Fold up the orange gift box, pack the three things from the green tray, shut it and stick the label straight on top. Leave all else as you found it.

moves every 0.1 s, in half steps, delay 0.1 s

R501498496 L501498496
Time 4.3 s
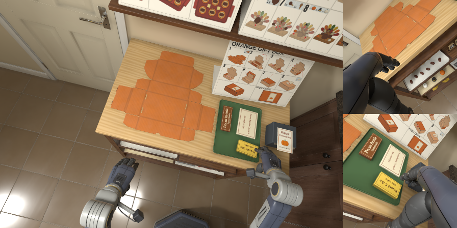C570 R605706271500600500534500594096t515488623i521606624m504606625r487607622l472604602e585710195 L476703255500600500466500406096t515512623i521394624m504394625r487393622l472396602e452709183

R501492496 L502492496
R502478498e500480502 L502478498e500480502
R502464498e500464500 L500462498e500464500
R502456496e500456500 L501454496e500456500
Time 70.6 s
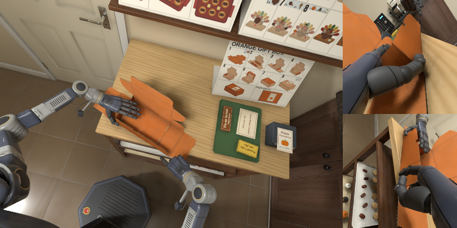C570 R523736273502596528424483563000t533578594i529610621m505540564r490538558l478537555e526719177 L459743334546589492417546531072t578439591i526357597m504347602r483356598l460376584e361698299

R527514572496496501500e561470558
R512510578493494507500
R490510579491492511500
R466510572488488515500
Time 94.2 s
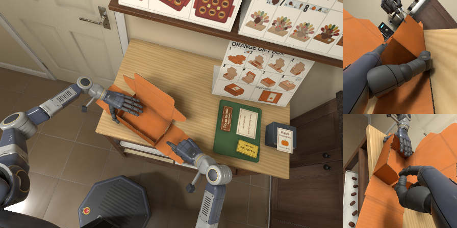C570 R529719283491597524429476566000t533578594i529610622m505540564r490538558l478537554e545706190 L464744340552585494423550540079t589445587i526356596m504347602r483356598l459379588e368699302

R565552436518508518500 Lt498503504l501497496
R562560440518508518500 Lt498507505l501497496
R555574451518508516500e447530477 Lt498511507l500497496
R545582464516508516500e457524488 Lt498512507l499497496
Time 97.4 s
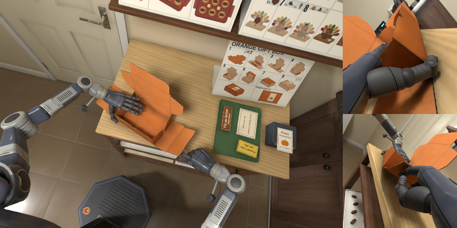C570 R537726279462588530432452555000t533578594i528609622m505540564r490538558l478537554e540711187 L464744341552585493423550538093t593459587i526357596m504347602r483356598l458373579e369699302

hold
Ri500501500
Rt500494508i499500500m500499504r500500501
Rt497473524i497499502m500500522r500495511l501498503
Rt490436531i494494503m499526552r499509546l501498527
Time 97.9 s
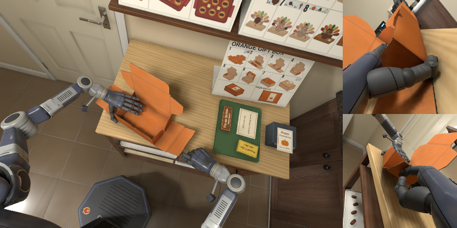C570 R537726279462587530432452555000t533574600i528609622m505539567r490537559l478537554e540711187 L464744341552585493423550538093t593459587i526357596m504347602r483356598l458373579e369699302

Rt487427521i496495503m499559554r496546561l498521550
R500500500t486444505i497499501m499556533r498571544l491559545
Rt491468495i498502499m500534507r499558514l491565518
Rm500520499l497543495
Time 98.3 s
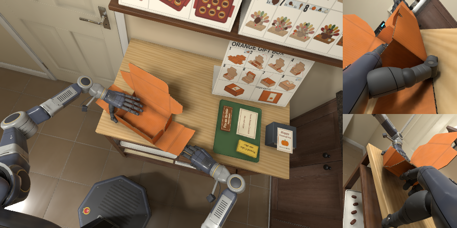C570 R537726279462588530432452555086t518498626i523605624m504593626r487591624l473576611e540711187 L464744341552585493423550538093t593459587i526357596m504347602r483356598l458373579e369699302

Rt498493498m500519498r500509499
Rm500516497l502506497
Ri500504499r500501500
hold
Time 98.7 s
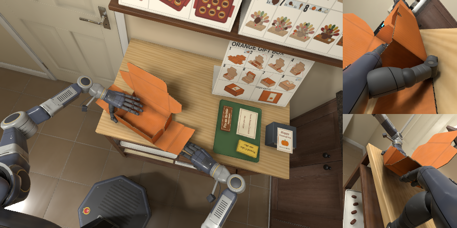C570 R537726279462588530432452555096t515487623i521602625m504613624r488607622l472604602e540711187 L464744341552585493423551538093t593459587i526357596m504347602r483356598l458373579e369699302

Rm499500500 Lt501504501i499504505m500507507l501502503
Rm499498501 Lt501504500m500512511
Rm499496501 Lm500512511l500501502
Rm500496501 Lt501504500m499513510l499499498
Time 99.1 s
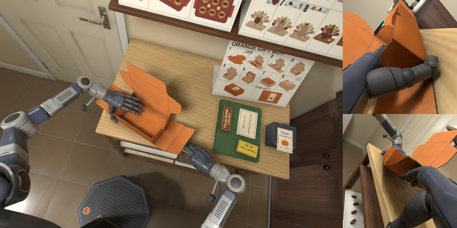C570 R537726278462588530432452555096t515488623i521606624m504613624r488607622l472604602e540711187 L464744341552585493423551538087t593460586i525360600m504356611r483356598l460374582e369699302

Rm500496500 Lm499513509l498498496
Rm500497500 Lm499514508l498498496
Rm500498500 Lt501504501m500514507l497498496
Lm500515506l498498496
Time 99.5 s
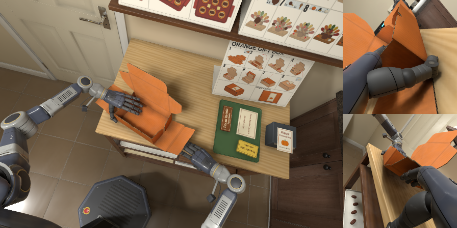C570 R537726279462587531432452555096t515488623i521606624m504607625r488607622l472604602e540711187 L464744341552585493423551538079t594460586i525360601m503373623r483356598l458373580e369699302

Rm500499500 Lt500505501m500515505l499498496
Lt500505502m500515504l500498497
hold
Rm500501500 Lt501504501m501512502l502503505
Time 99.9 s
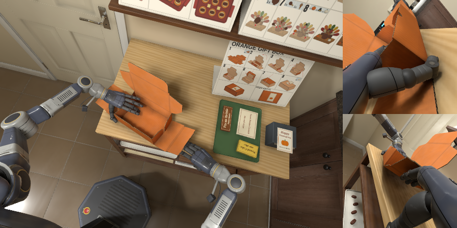C570 R537726279462588531432452555096t515488623i521606624m504605625r488607622l472604602e540711187 L464744341552585493423550538070t594461586i525360601m503392629r483356598l457371577e369699302

Lm501515502l503507510
Lm501515502l504507510
Rm500501500 Lt501504501m501515501l503508509
Li500502502m501515500l502508509
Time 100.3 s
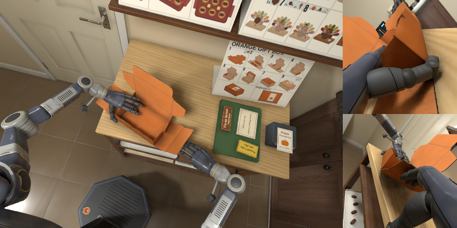C570 R537726279462588530432452556096t515488623i521606624m504606625r488607622l472604602e540711187 L464744341552585493423550538066t594461585i525360601m504401630r483356598l461377585e369699302

Rm500502500 Lt500505502l499507507
Lt499505503i499502503l496503503
hold
hold
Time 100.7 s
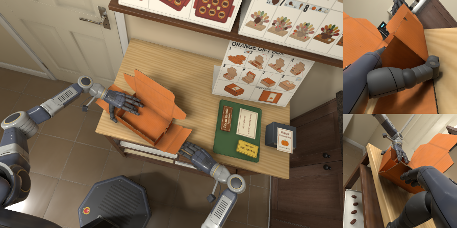C570 R537726278462588530432452556096t515488623i521606624m504606626r488607622l472604602e540711187 L464744341552585493423551539062t594462585i524362603m504407630r483356598l460382590e369699302

hold
hold
R487478510497496494500
R475458523491492489500m501501499
